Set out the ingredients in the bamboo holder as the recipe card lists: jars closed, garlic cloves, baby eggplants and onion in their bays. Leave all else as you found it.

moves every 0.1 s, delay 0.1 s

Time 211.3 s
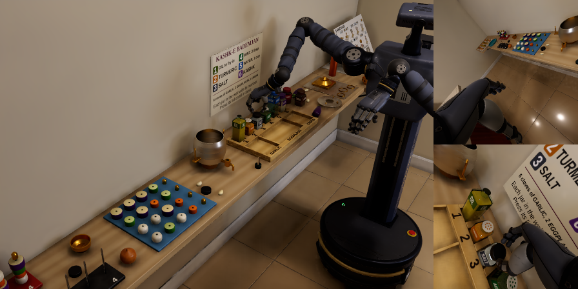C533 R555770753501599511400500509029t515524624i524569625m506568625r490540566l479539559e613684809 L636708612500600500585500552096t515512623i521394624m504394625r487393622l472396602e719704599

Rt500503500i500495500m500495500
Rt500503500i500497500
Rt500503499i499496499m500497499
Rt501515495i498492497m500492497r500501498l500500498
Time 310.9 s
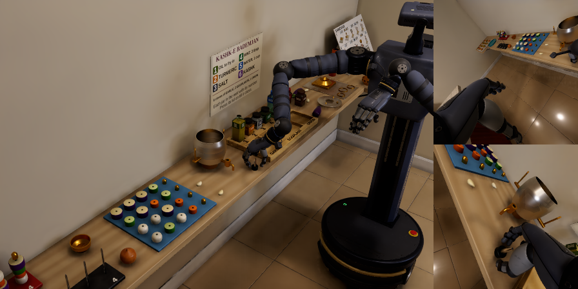C533 R548794671501600507400500509039t515520624i524574625m506574625r490540566l478539559e580714740 L637708613500600500586500551096t515512623i521394624m504394625r487393622l472396602e720704599

R500505500
hold
hold
Rt500504500i500496500m500496500
Rt500505500i500495500m500495500
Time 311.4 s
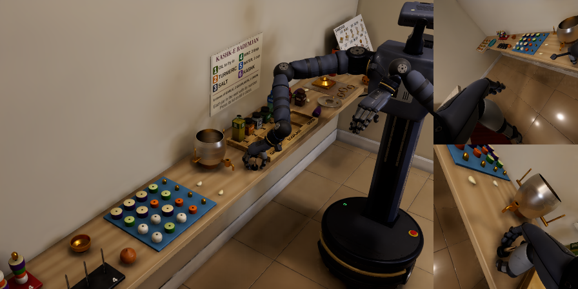C533 R548796671501600507400500509039t515520624i524574625m506574625r490540566l478539559e580715739 L637708613500600500586500551096t515512623i521394624m504394625r487393622l472396602e720704599

Rt500505500i500495500m500495500
Rt500504500i500495500m500495500
Rt500504500i500495500m500495500
Ri500495500m500495500
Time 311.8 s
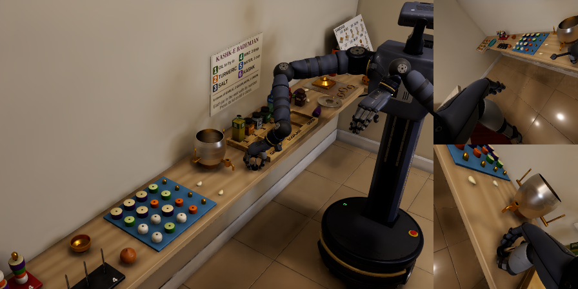C533 R548796671501600507400500509026t515526624i524567625m506567625r490540566l478539559e580715739 L637708613500600500586500551096t515512623i521394624m504394625r487393622l472396602e720704599

Rt500499500i500495500m500499500
Rt500501500i499499500m500499500
Rt501512497i499496499m500495498r500500499l501500499
Rt502522493i498493497m500491496r500500497l501500497
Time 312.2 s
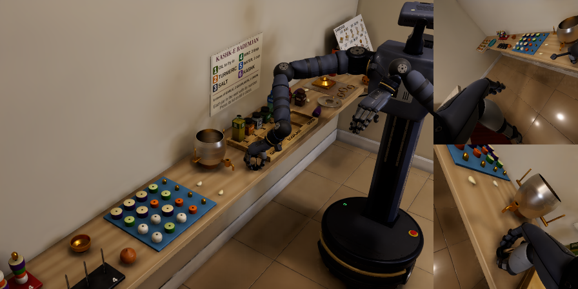C533 R548796671501600507400500509025t515525625i524564626m506565626r490540566l478539559e580715739 L637708613500600500586500551096t515512623i521394624m504394625r487393622l472396602e720704599

Rt503527491i498489496m499488495
Rt502524492i498488496r500500497l501500497
Rt502524492m499487495r500500497l501500498
Rl500500498
